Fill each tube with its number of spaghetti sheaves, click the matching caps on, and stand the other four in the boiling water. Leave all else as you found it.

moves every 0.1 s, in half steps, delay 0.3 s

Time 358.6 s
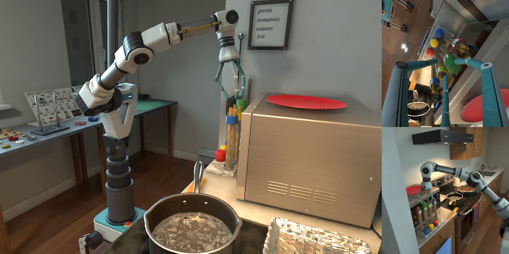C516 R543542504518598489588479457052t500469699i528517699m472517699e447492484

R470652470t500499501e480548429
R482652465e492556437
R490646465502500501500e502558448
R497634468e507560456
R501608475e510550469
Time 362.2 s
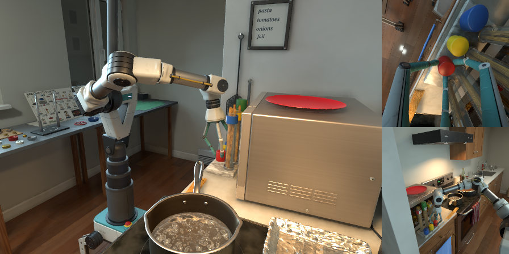C516 R534600493518598491587479456040t500475699i524514699m477514699e442510461

R478404516e475460507
R477376528e472446516
R483362541e482442530
R495354555e495444542
R509352564e512450556
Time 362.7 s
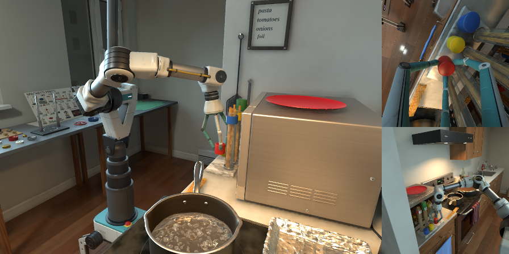C516 R532587494519598491587479456040t500475699i524514699m477514699e439504462

R522354570e524454570
R537358570e537460583
R552364569
R568372563
R586386554i487491496m514493496
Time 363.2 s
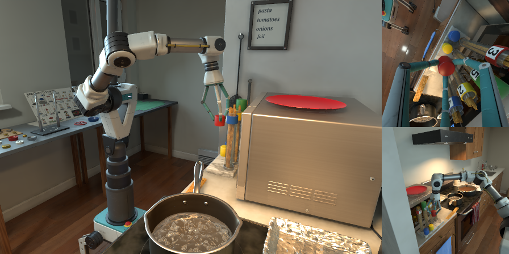C516 R534558506518598491587480456040t500475699i524514699m477513699e440493474

R594412540
R594442521
R586468506
R564486495
R545498491
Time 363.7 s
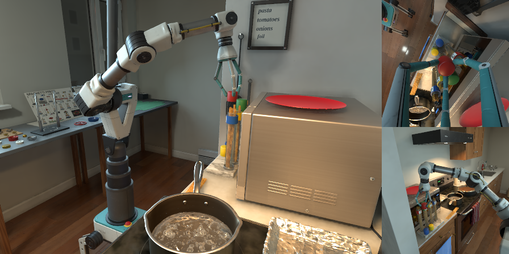C516 R550537516518598491588480456040t500475699i524514699m478514699e456494498

R526508489500500500500e543556555
R518506491498500499500e536552545
R511502497e526542531
Re514526517
hold
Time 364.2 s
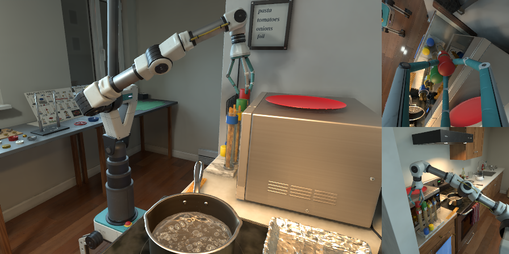C516 R560537514517598492588481456040t500475699i524514699m478514699e467505513

hold
R495502503501500498500
Re504502499
Re506504502
Rt500510498i486492496m513491496e511514504
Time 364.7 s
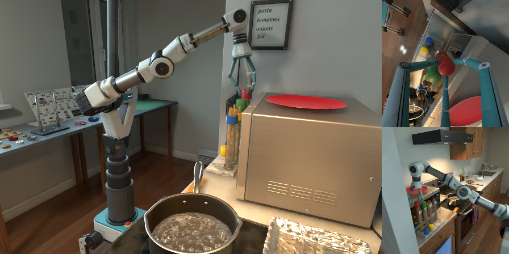C516 R562536514518598491588480456040t500475699i524514699m478514699e469508515

R496500499e508508500
Re506506500
Re506504500
hold
hold
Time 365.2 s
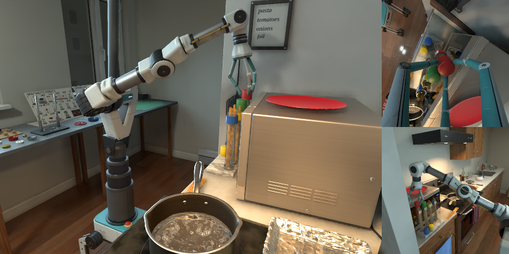C516 R562536514519598491587479456040t500475699i524514699m477513699e469508516

hold
hold
R494500505e515522513
R492502504499500502500e512524510
R492506506e512516508
R490508505501500504500e499502491
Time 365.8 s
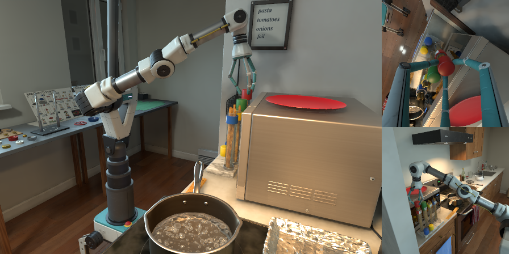C516 R562536514519598491588479456040t500475699i524514699m477513699e469508516

R490510505e493490483
R491514501e490486478
R492516504m514493496e491486476
R494514505e491490476
R494512505e493490477
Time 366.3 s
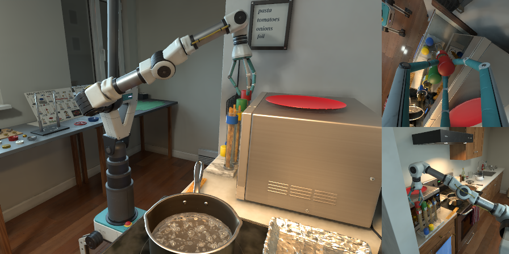C516 R561538514516598491588482456040t500475699i524514699m477513699e469508515

R494510505
R494512505
R497514503
R497514503
R497514503
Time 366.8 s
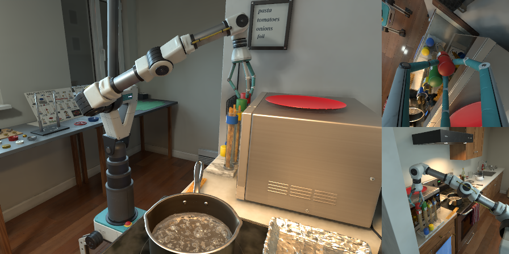C516 R561541514516598491588481456040t500475699i524514699m477514699e467505510

R497512503
R495512503
R497510503
hold
R497504503
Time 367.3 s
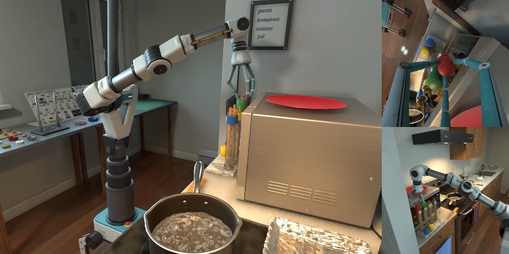C516 R561544514516598492588482456040t500475699i524514699m477514699e465504507

hold
hold
hold
Rt500512497i483488495m517489495
R497506503t500521493i472482489m528483489
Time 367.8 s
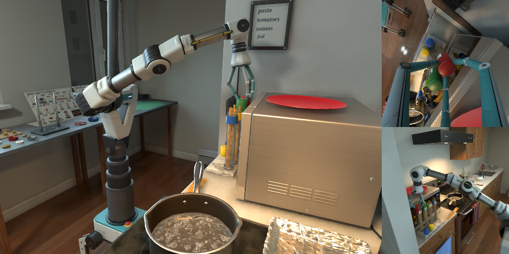C516 R561544514517598492588481456040t500475699i524515699m477514699e465504506

R497512503t500525492i466479486m533480486
R497518503t500525492m533480486
R499520504i466478485m533479486
R499522504
Ri467478486
R501524503
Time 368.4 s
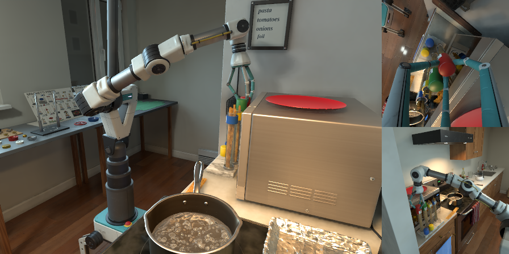C516 R560545514517598492588481456038t500477698i524515699m478515699e464503504

Rt500524492i467479487
R499524504
hold
R501524503
R501524503
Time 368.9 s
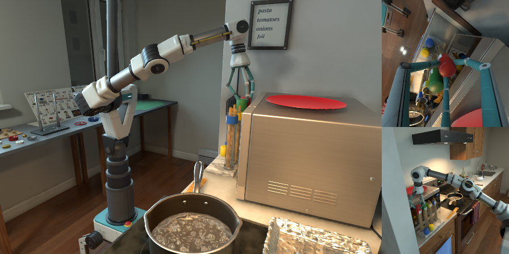C516 R560546514518598492588480456038t500479697i524517698m479516699e464503504

hold
hold
R501508503499500502500t500518495i475483492m525483491
R501514503499500504500t500506498i491494498m509494498
R501510503t500499500i500500501m499500500
R501502503t500499500i501501500m499500500
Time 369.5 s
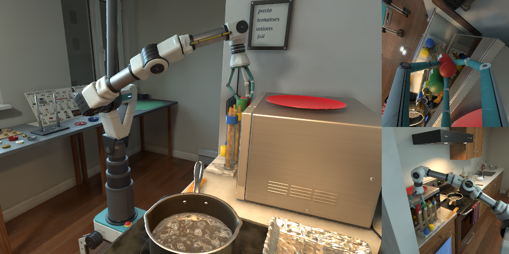C516 R560546514518598492588480456039t500479697i524517698m479516699e464503504

R501484504t500498500i501501500m499500500
R496464505t500499500i502501500m499501500
R484450512t500495500i504501500m496502500
R470450516t500492501i503500500m496501500
R449472524i501499500m496500500
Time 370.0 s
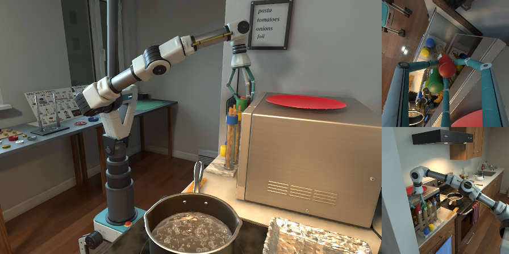C516 R561545514516598492588482456045t500475698i526518699m476517699e465504507

R430500529t500496501i500498500
R421540526t500499501m499499500
R419578517e442484390
R430614503i501500500
R445638489
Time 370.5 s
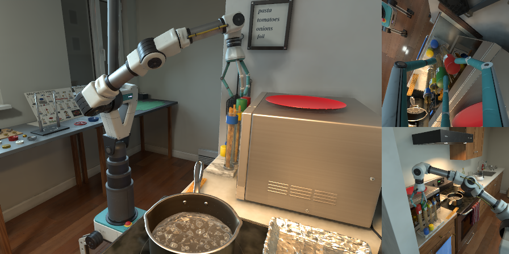C516 R551541518517598491588481456054t500466699i529517699m471518699e457495498

R459648477
R470652468500500500500
R483648461e494552437
R493642456e501552450
R502620461e506550462
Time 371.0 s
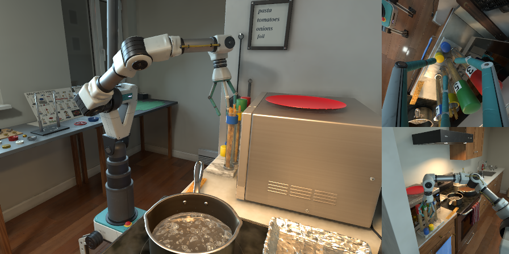C516 R540567515517598491588481456055t500466699i530517699m471517699e450500478

R506592468
R506558481
R505530491
hold
hold
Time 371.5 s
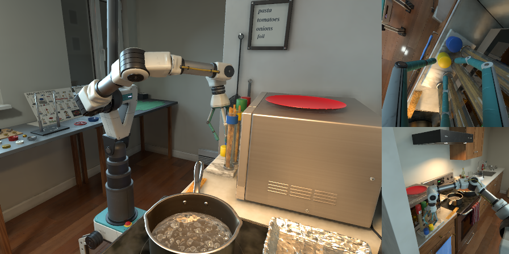C516 R540591507517598491588481456055t500466699i530517699m471517699e450508471

hold
R499498504
R501504504499500497500
R501514504
R501524504
R501532503
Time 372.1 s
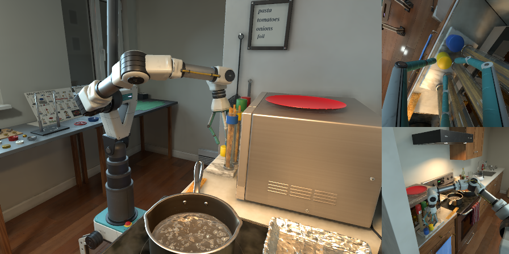C516 R541592506517598491588481456055t500466699i530517699m471517699e451509470

R499534504
R499532504
R499520504
hold
hold
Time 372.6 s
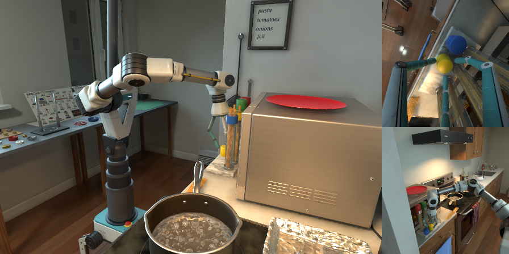C516 R541599507518598490588480456055t500466699i530517699m471517699e452512470

hold
Rt500503500i498499500m501499500
Rt500505500i496498500m503498500
Rt500505500
Rt500505500i496498500m503498500
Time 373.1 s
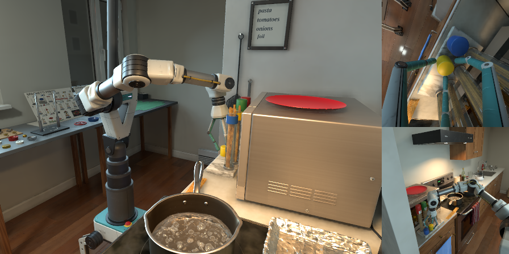C516 R541600507518598490588480456054t500467699i529517699m471517699e452513470

Rt500505500i497498500m503498500
Rt500505500i497498500m503498500
Rt500501500i500499500m499500500
Rt500504499i494496499m505497499
Rt500508497i489493497m511493497
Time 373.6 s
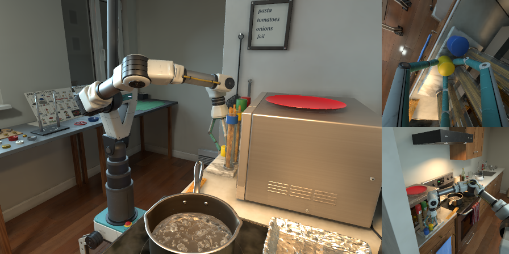C516 R541600507518598490588480456043t500475700i525515699m475515699e452513470

Rt500511497i486491496m514491496
Rm513492496
R497490503
R495480503i487492496
R485456500
R476430495
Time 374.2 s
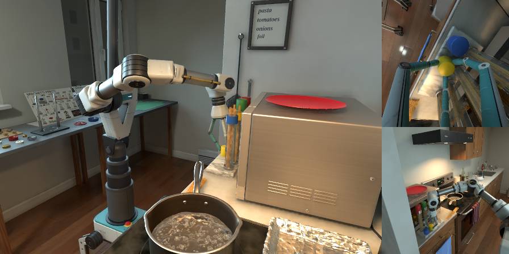C516 R541600507518598490588480456040t500475699i524514699m476514699e452512470

R466402489e458456487
R457380482e448448486
R456366480e445444489
R459358477e450450493
R470354476e458454501
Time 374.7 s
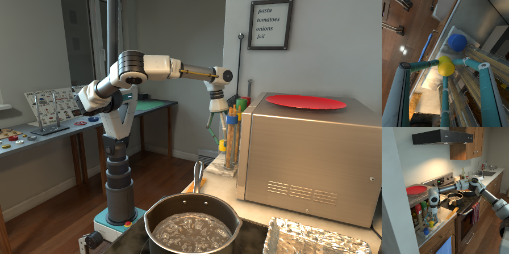C516 R538589505518598490587479456040t500475699i523514699m476514699e446506468

R479352474e468458509
R492352472e479462519
R505354470e495466530
R524368463e514476542
R544384459
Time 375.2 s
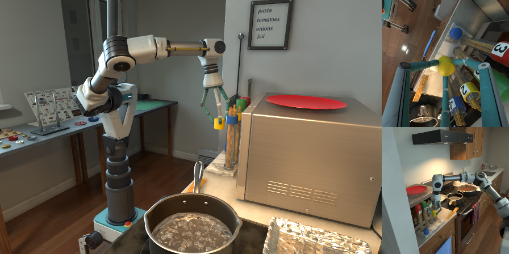C516 R531560500518598491587480456040t500475699i523514699m476514699e437495468

R562418455498500499500
R573450456
R568482465
R555500473
R531504487
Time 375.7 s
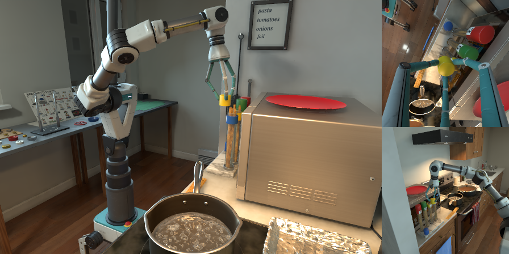C516 R538536491518598491588480456040t500475699i523514699m476514699e444493478

hold
R502498501
hold
hold
hold
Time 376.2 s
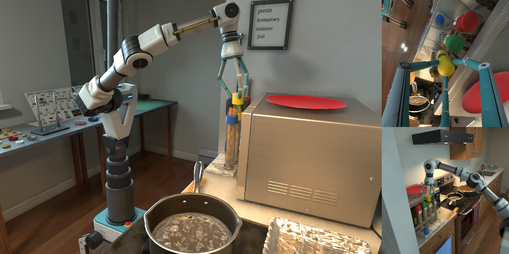C516 R547536486518598490588480456040t500475699i523514699m476514699e450496483

R499500504
R499504504
R499508504499500502500
R499510504
R499510504501500503500
R499512504
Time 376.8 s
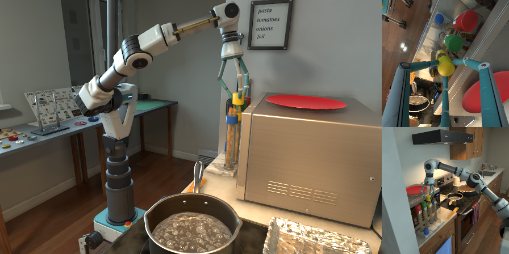C516 R547536486518598490587479456040t500475699i523514699m476514699e450497483

R497512503
R497512503
R497510503
R499510504
R499512504
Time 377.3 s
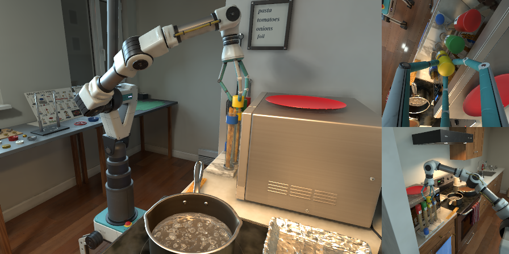C516 R547539486517598491588481456040t500475699i523514699m476514699e451498482

R499512504
R499512504
R499512504
R499516504
R499494502
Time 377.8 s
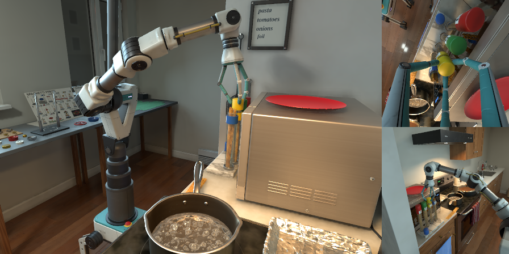C516 R547542486517598491588480456040t500476699i523514699m476514699e450498480

hold
hold
hold
hold
hold
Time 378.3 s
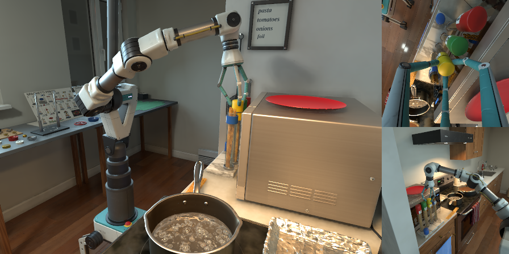C516 R547542486517598491588481456040t500475699i523514699m476514699e450498481

R499500504t500516495i478488492m521488493
R499502504t500525491i467482486m532481487
R499506504t500526491i467481486m533480486
R499508504m534480486
R499508504
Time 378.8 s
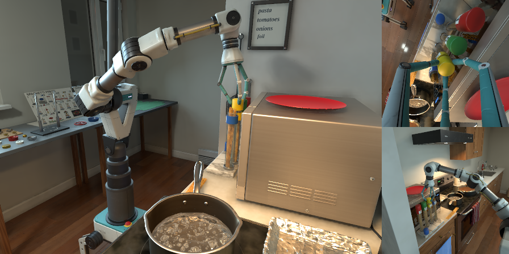C516 R547542486517598491588481456039t500476699i523514699m476514699e450498480

R499508502
R497508501
R499508502
R499508504
R499508502
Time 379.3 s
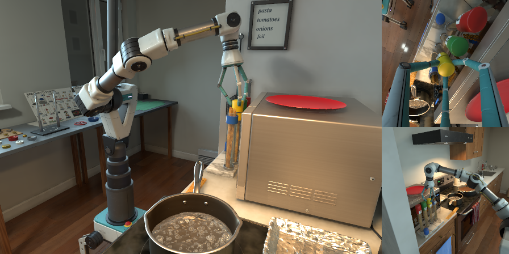C516 R547544487517598491588481456039t500477698i522514698m476514699e450499480

R499508502
R499508502
hold
R499506502
R499502502
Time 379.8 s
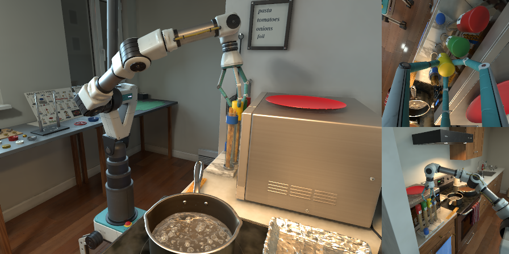C516 R547545487517598491588480456039t500477698i522514698m477515699e450499479

R501502503
hold
R501500503
hold
R502500501
R498498499
R498500499
